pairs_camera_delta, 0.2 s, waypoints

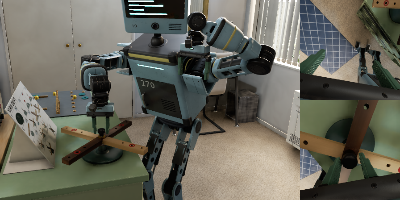R -210 131 1275, -2 95 31, -100 -1 -4, 42. L 174 -104 1198, -2 95 32, -78 -21 59, 110. Base. Camera 643, 1 -95 -31

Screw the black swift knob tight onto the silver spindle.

R: rotation rx=+0.4 ry=-26.6 rz=-8.8 | L: position x=+0 y=+0 z=+0 | base forward=+0 left=+0 turn_left=+0.0
